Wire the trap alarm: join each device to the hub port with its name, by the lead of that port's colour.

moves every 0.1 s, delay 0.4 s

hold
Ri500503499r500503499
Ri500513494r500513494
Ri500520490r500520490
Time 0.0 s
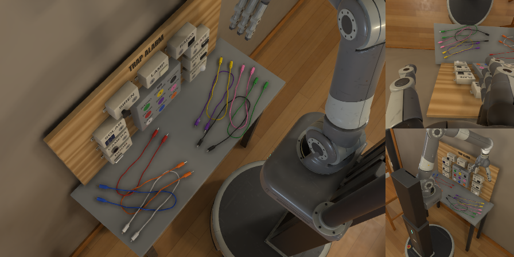C567 R559754458500600500437500422152t500408676i530590678m500590678r470590678e589648371

Ri500527483r500527483
Ri500521485r500521485
Ri500514489r500514489
Ri500507494r500507494
hold
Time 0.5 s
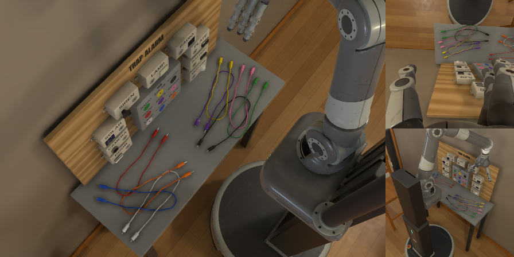C567 R559754458500600500437500422152t500408676i530606671m500590678r470606671e589648371

Rt500501500m500499500
R497500495500505500500t500509500m500491500
R493501488499512499500t500512500m500488500
R487502479499519499500t500511499m500489499
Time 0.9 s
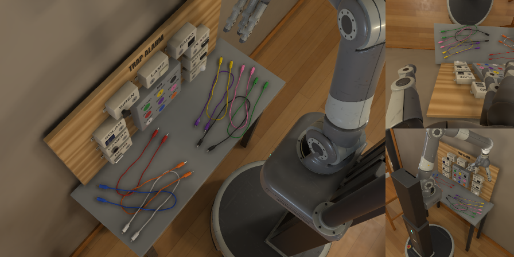C567 R559754458500600500437500422152t500407676i530624658m500590678r470624658e589648371

R483503473498525499500t500509499m500490499
R482503471498528499500t500507500m500489500
R482504471498528500500t500507500m500488500
R485503475498523500500t500507500m500488500
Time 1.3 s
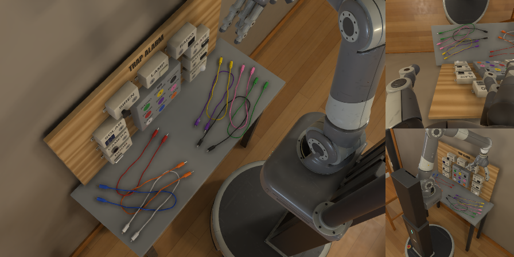C567 R557754454501600499428500431139t500417676i530624657m500579679r470624657e589648370

R489502481498518500500t500507500m500488500
R493501489499511500500t500508500m500488500
Rt500508499m500488500
Rt500509500m500488497
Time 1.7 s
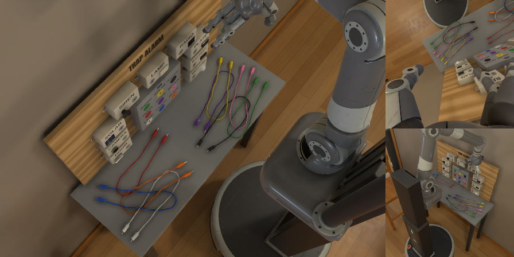C567 R550756442501600497406500466116t500426676i530625657m500566678r470625657e590647364

Rt500509500m500488492
R500500500t500510500m500487485
Rt500510500m500488486
Rt500510500m500489491
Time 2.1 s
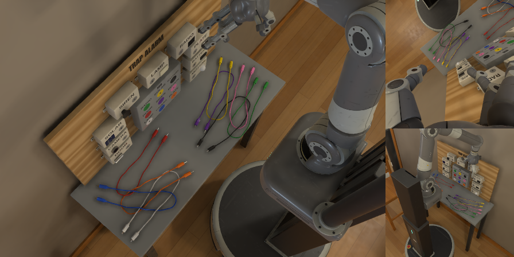C567 R547756438501600496402500479093t500435676i530625657m500551678r470625657e591646362

Rt500510495m500490496
Rt500512490m500491499 B499500500
Rt500512485 B492500497
Rt500513486m500495500 B478500492
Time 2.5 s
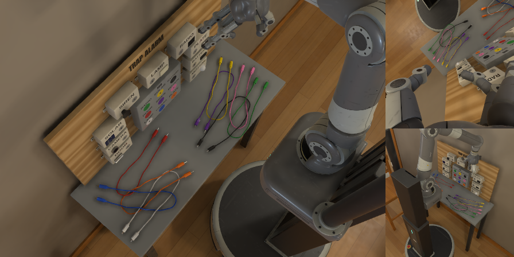C567 R547756438500600495402499478065t500445676i530625657m500534662r470625657e591647362

Rt500510491m500495500 B463500486
Rt500507496 B452501482
Rt500505499 B446501479
Rt500505501 B444501480
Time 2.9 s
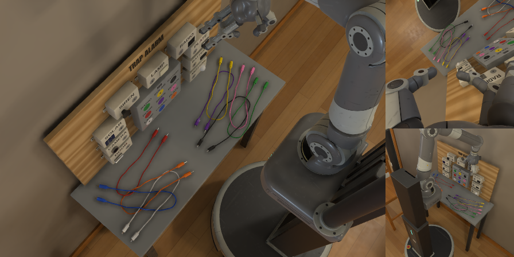C567 R549756437501600495402500479040t500461664i530625657m500524660r470625657e592647362

R500500500t500507501 B446501481
B453501483
Rt500505500 B465501487
Rt500501499i500499501m500498499r500499501 B480500493
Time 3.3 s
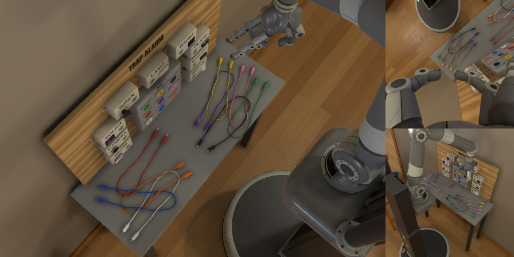C567 R571756426500600495401499484027t500470657i530625657m500520660r470625657e608647350

Rt500501500i500501500m500500499r500501500
Rt500501499i500500501m500498499r500500501
Rt500502500i500499500m500501500r500499500
Ri500499500r500499500
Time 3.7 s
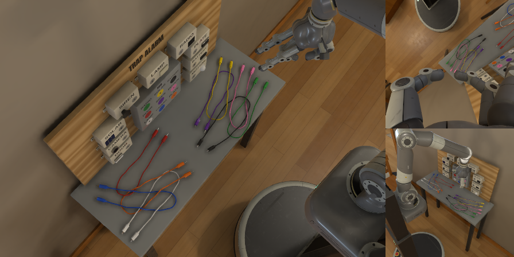C567 R591756416499600496401499489020t500476658i530625657m500520660r470625657e624646337

Ri500501499r500501499
hold
hold
R500500500
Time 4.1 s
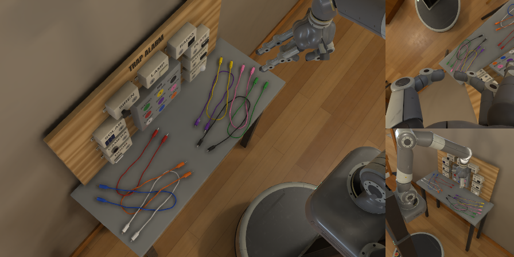C567 R590756416500600495401499489018t500477658i530623658m500519659r470623658e625647336

hold
hold
hold
hold
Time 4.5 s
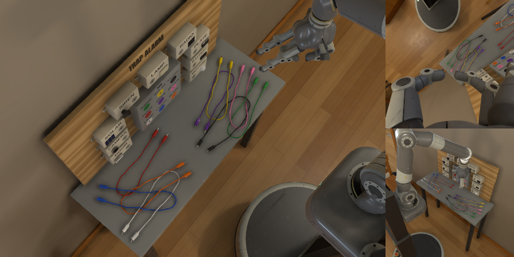C567 R590756416500600495401499489018t500478658i530625657m500519660r470625657e625647336

R500501500500502500500
R499503500499503500500
R499505499499504499500
R498506499499506499500
R498507499498507499500
R498508499498508498500
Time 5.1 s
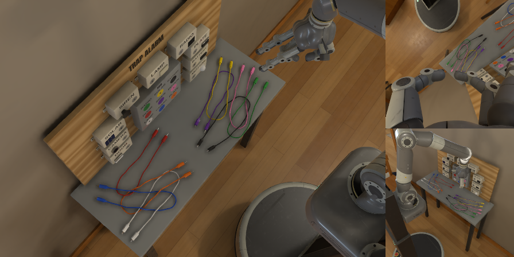C567 R590756416500600495400499491018t500478658i530625657m500519660r470625657e625647336

R498509499498509498500e490502505
R497509499498510498500e488503505
R496510498498512497500e488503506
R497512499499513497500e487503506
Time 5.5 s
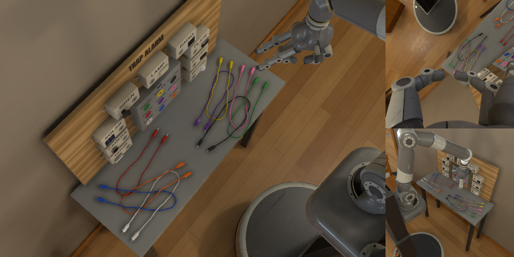C567 R589759415501600493400501500018t500478658i530625657m500519660r470625657e624647338

R497513499499514497500e485504505
R497513498499515496500e484505506
R497512498499516495500e483505505
R497512499500516494500e481506504
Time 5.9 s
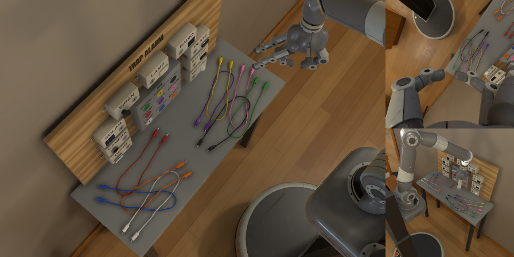C567 R588764415504599489402505517018t500478658i530625657m500519660r470625657e619648341

R497513499500517494500e480507503
R497512498501518494500e479507501
R498511499502519493500e477507499
R498510499503519492500e476508498
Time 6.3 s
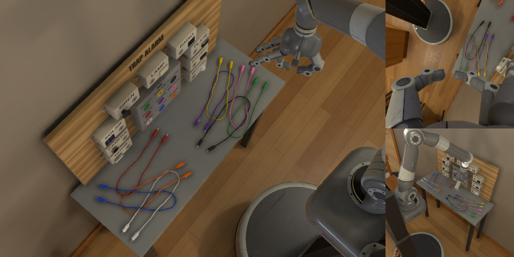C567 R587769414508599486409512540018t500478658i530625657m500519660r470625657e612650343

R497509500504519492500e475508495
R497507501505520493500e475509493
R496505501507520493500e475510490
R496504501508520492500e475510488
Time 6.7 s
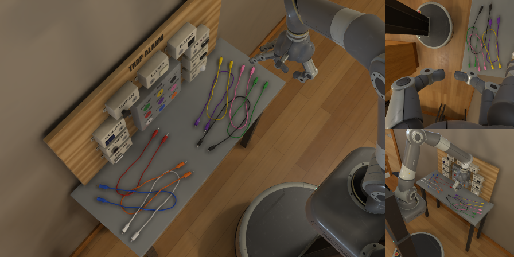C567 R586775413514598486426520564018t500478658i530625657m500519660r470625657e602653344

R494502501509520493500e474511486
R491500502510520494500e474512483
R485499499510520495500e475513481
R478498495510520497500e476514478
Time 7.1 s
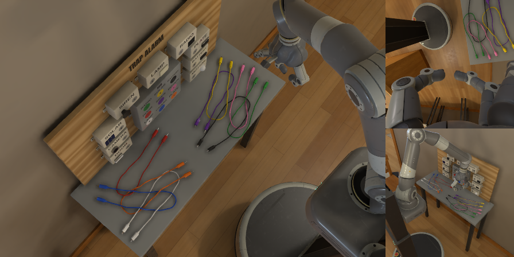C567 R585777414521597489451520585018t500478658i530625657m500519660r470625657e591658341

R471499492509520499500e476514475
R465500488509519501500e477515474
R461500485509518502500e480515472
R459499483508518503500e482516470
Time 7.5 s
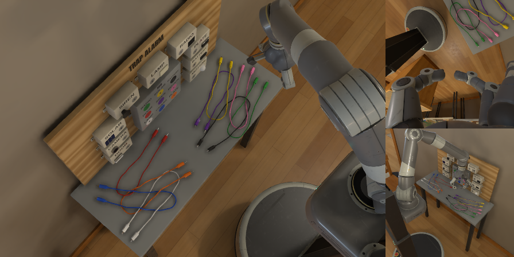C567 R580777414527596495482510598018t500478658i530625657m500519660r470625657e580663333

R458498482508517504500e484516469
R458497480508516505500e487516468
R459497479507516505500e489516468
R460496478507515506500e491516468
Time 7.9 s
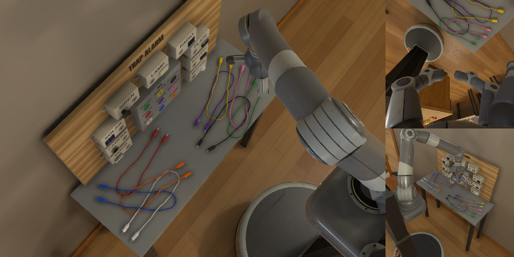C567 R564777408525597501512496599018t500478658i530625657m500519660r470625657e570669321

R460495476507514507500e494515467
R461495475506512507500e496515468
R463494474505512507500e498515469
R464494473504511508500e500514470
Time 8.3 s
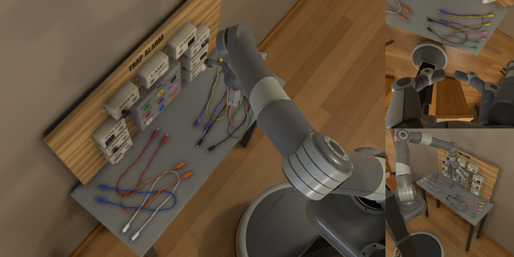C567 R545776399519598508537486592018t500478658i530625657m500519660r470625657e564677307

R467494473504510508500e502513471
R469493473504509508500e503513472
R470493473503508508500e504513474
R472493473502507507500e505512477
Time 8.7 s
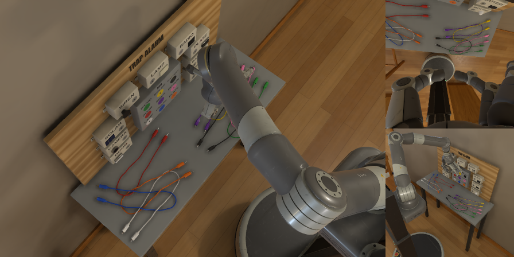C567 R528773388510598514556483581018t500478658i530625657m500520660r470625657e562684292

R476494474501506507500e505511478
R479494475501506507500
R481494476501505506500
R483495478501504505500
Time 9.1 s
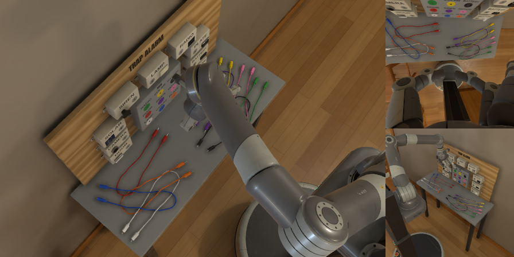C567 R514770376501598519568486572018t500478658i530625657m500520660r470625657e563690280

R485496481500503504500
R488496484500503504500
R491496487500502504500e504507490
R493497490500502503500
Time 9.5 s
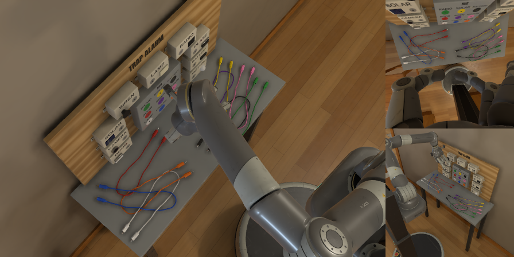C567 R504767365493598521575491565018t500478658i530625657m500520660r470625657e566695271

R495498493
R497499497
R500500499
hold
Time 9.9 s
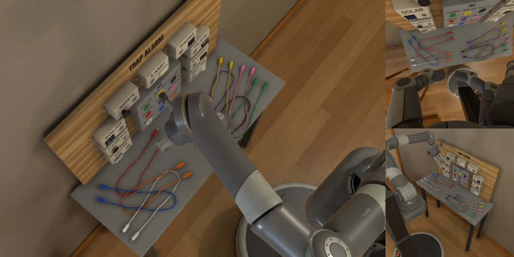C567 R499766358489597521578495562018t500478658i530625657m500520660r470625657e568697265

hold
hold
R500501501
R500503500e500503500
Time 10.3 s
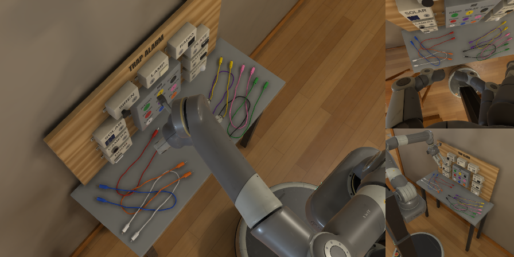C567 R498765356488597521579496561018t500478658i530625657m500520660r470625657e568698264

R500507500e500507500
R500510500e501511500
R500513500e500514500
R501516500e500517500
R501520500e500519500
R500523500e500521500
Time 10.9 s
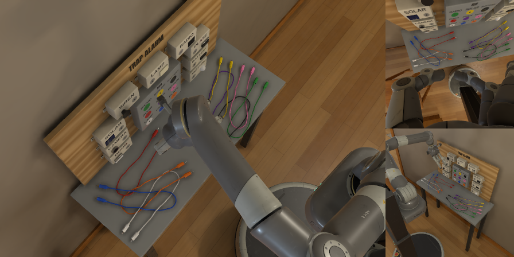C567 R498767356488597521579496561018t500478658i530625657m500520660r470625657e568700264

R500525501e499523499
R500524501e499522499
R500521500e500520500
R500520499e501520500
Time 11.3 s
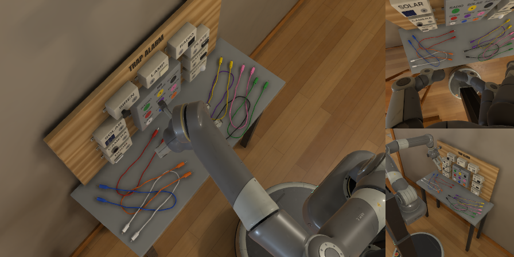C567 R498775356488597521579496561018t500478658i530625657m500520660r470625657e568707264

R500520500e501521500
R500522500e500522500
R500522500e500522499
R500520500e500521499
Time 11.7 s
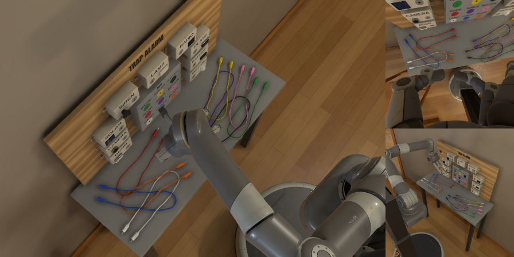C567 R498785356488597521579496561018t500478658i530625657m500520660r470625657e568717264

R500518500e500520500
R501520500e500520500
R501520501e500520500
R500519500e500520500
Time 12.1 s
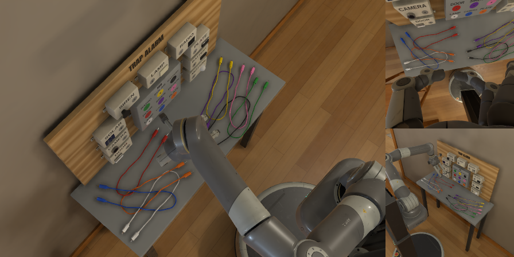C567 R498795356488597521579496561018t500478658i530625657m500520660r470625657e568726264

R500519500e500519500
R500519500e500519500
R500519500e500519500
R500519500e500519500
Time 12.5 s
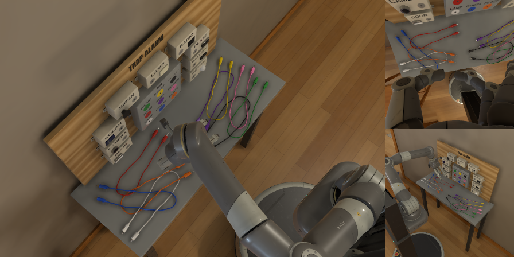C567 R498803356488597521579496561018t500478658i530625657m500520660r470625657e568735264

R500519500e500519500
R500519500e500519500
R500519500e500519500
R501519500e500519500
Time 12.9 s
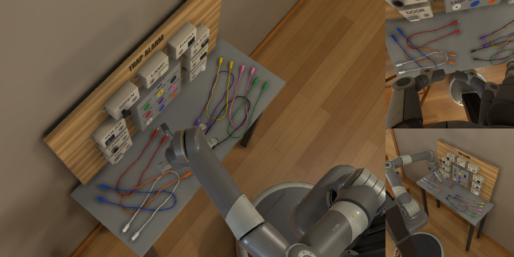C567 R498812356488597521579496561018t500478658i530625657m500520660r470625657e568744264

R501519500e500519500
R500518500e500519500
R500518500e500519500
R500519501e500519500
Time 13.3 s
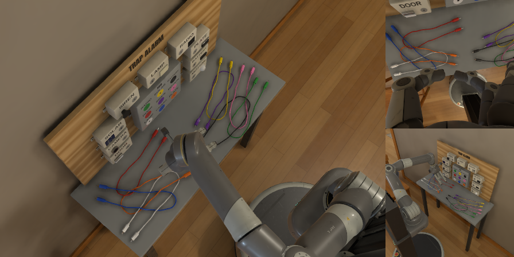C567 R498820356488597521579496561018t500478658i530625657m500520660r470625657e568752264

R500519501e500519500
R500519500e500519500
R500519500e501519500
R500520500e501520500
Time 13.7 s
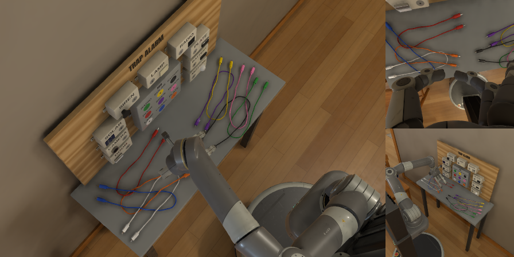C567 R498829356488597521579496561018t500478658i530625657m500520660r470625657e568761264

R500521500e500521500
R500520500e500521499
R501520500e500520499
R501518500e500519500
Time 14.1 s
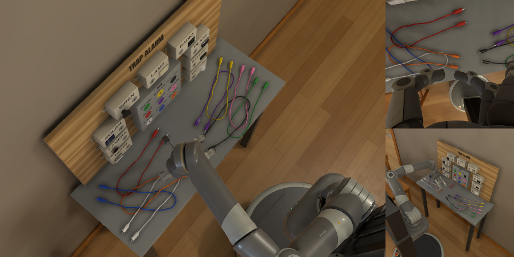C567 R498837356488597521579496561018t500478658i530625657m500520660r470625657e568769264

R500518500e500519500
R500519500e500519500
R500517500e501518500
R500514500e501517501
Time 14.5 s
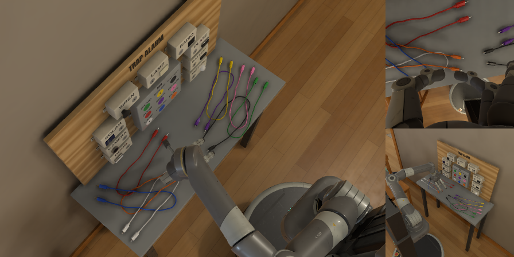C567 R498846356488597521579496561018t500478658i530625657m500520660r470625657e568778264

R500510500e501513501
R500507501e501508500
Re500504500
hold
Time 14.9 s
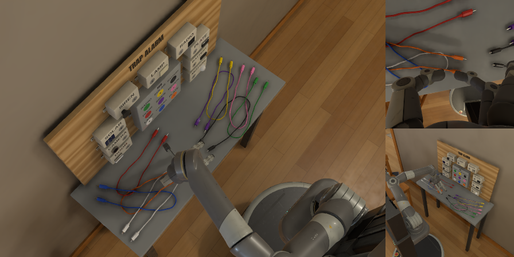C567 R498854356488597521579496561018t500478658i530625657m500520660r470625657e568786264

R501501500
hold
R500501500
hold
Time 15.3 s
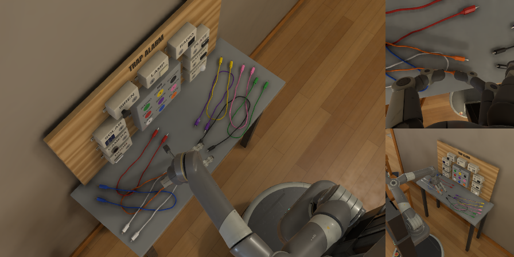C567 R498857356488597521579496561018t500478658i530625657m500520660r470625657e568791264

R499505501500500501500
R497512501
R496519502
R496523502
R497521503
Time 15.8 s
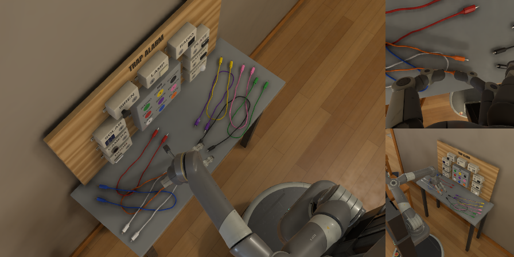C567 R498858356488597521579496561018t500478658i530625657m500520660r470625657e568791264

R498517503
R499510502
hold
R500502500
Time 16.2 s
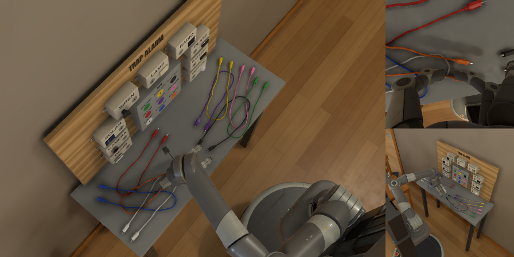C567 R497865357488597521579497561018t500478658i530625657m500520660r470625657e566794264

hold
hold
Rt500499502
R501501500
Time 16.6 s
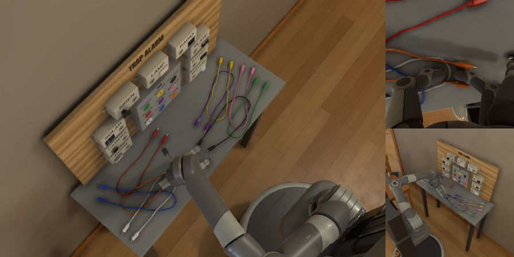C567 R496869358487597521579497561017t500479657i530625657m500520660r470625657e565796265

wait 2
Rt500504501m500496500
hold
Rm500496500
Rt500503500m500496500
Rt500503500m500496500
Rm500496500
Rt500503501m500496501
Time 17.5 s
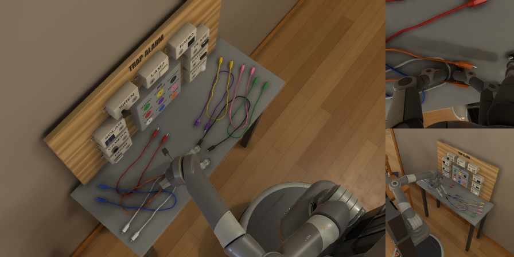C567 R496869358487597521579497561012t500482657i530625657m500516660r470625657e565796265

Rt500503501m500496501
Rt500503501m500495500
Rt500504501
Rt500504500m500495500
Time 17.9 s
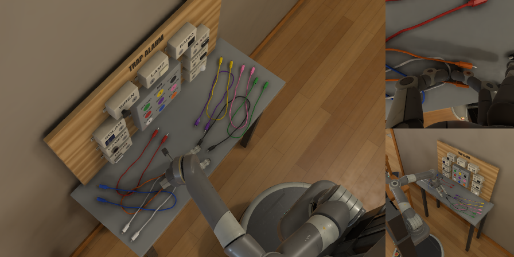C567 R496869358487597521579497561004t500484657i530625657m500512660r470625657e565796264

Rt500504500m500495500
Rt500504500m500495500
Rt500502498i500499501m500495497r500499501
Rt500506497i500494505m500490494r500494505
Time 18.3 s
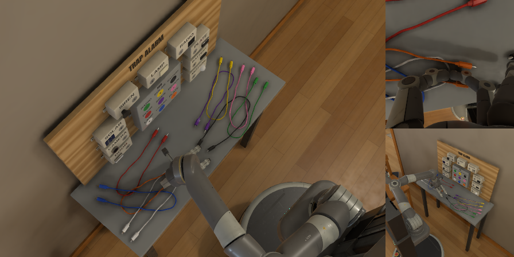C567 R496869358487597521579497561000t500488658i530625657m500508660r470625657e565796264

Rt500509494i500493506m500485490r500493506
Ri500492506r500492506
Ri500492506r500492506
Ri500492506
Ri500492505r500492506
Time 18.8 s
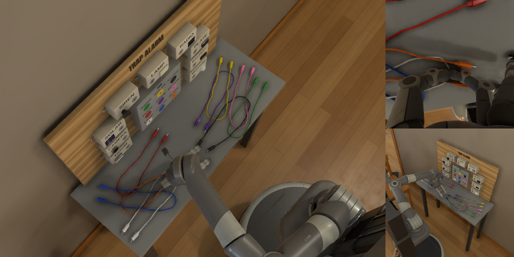C567 R496869358487597521579497561000t500489658i530623658m500507661r470623658e565796264

R500502500499500501500i500492505
R500499500i500492505
R500490500i500492505r500492506
R499477499i500492504
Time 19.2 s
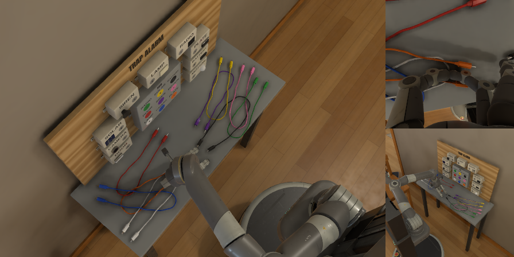C567 R496869358488597522579496561000t500489658i530613666m500507661r470620661e565796265

R498464498500499502500i500492504r500492505
R496457495501498502500t500506496i500493503m500489493r500492505e510484500
R491455489504495503500t500504498m500492496r500492505
R487456483505493504500t500505497m500492495r500492505
